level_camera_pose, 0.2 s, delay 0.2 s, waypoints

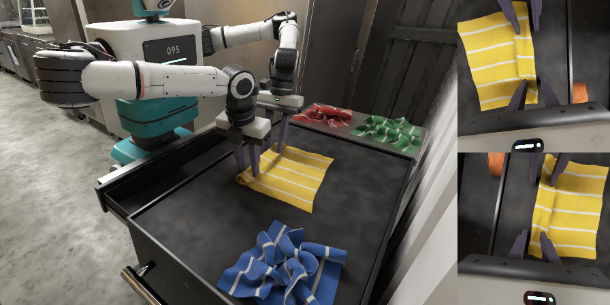R 55 406 569, 15 98 15, 82 -4 -57, 34. L 139 405 684, -8 98 -19, -82 4 57, 35. Base. Camera 1382, 0 53 85, 100 0 0
R514602392515598515582496443034 L535601421492598481418504557035 B500500500

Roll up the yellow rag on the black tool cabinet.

R514602392514598515582497443034 L535602421491598482418503557035
